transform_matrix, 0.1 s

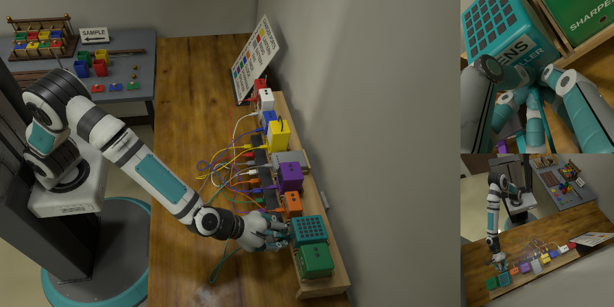R 703 -307 104, 84 -4 -54, -54 2 -84, 4, tips 0 -16 144, 10 -5 148, 5 5 146, -6 4 146, -12 -3 147. Base. Camera 509 -632 906, 9 62 -78, 99 -13 1
matrix: -0.047 -0.538 0.842 0.703 -0.999 0.018 -0.044 -0.307 0.008 -0.843 -0.538 0.104; gripper: 0.004; thumb: 0.000 -0.016 0.144; index: 0.010 -0.005 0.148; middle: 0.005 0.005 0.146; ring: -0.006 0.004 0.146; little: -0.012 -0.003 0.147
base: 0.000 0.000 0.000

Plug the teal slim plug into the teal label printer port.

matrix: -0.046 -0.541 0.840 0.704 -0.999 0.018 -0.043 -0.307 0.008 -0.841 -0.542 0.103; gripper: 0.000; thumb: 0.000 -0.015 0.143; index: 0.005 -0.003 0.145; middle: 0.003 0.002 0.143; ring: -0.003 0.001 0.143; little: -0.008 -0.002 0.145
